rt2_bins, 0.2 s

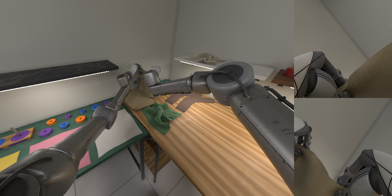R 859 154 215, 67 1 -74, 74 1 67, 3, tips 16 38 135, 27 57 137, 7 57 138, -11 54 132. L 982 301 214, 87 -24 -43, -42 12 -90, 3, tips 16 -39 135, 26 -57 137, 9 -59 139, -11 -54 133. Base. Head 15 33. Camera 143 25 497, 81 22 -55, 26 -97 0

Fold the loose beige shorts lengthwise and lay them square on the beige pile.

0 128 128 128 128 128 128 255 128 128 128 128 128 128 128 128 128 128 128 128 128 128 128 128 128 128 255 128 128 128 128 128 128 128 128 128 128 128 128 128 128 128 128 128
